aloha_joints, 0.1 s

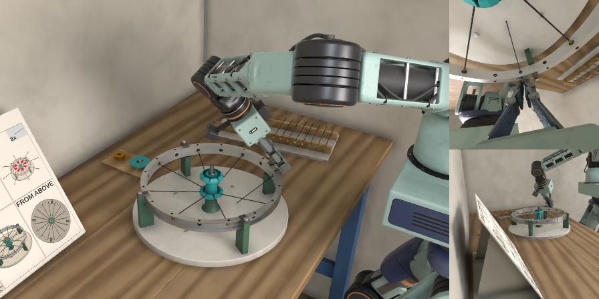R joints -67 72 -71 108 41 77 111, 364 26 115, -42 -42 -80, 71 -70 0, 5. Torso joints 357. Base. Camera -19 967 752, 42 -75 -51, -86 -51 3
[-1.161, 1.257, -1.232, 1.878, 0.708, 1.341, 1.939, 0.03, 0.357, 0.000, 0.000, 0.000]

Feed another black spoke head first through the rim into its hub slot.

[-1.162, 1.256, -1.233, 1.879, 0.707, 1.342, 1.938, 0.14, 0.357, 0.000, 0.000, 0.000]
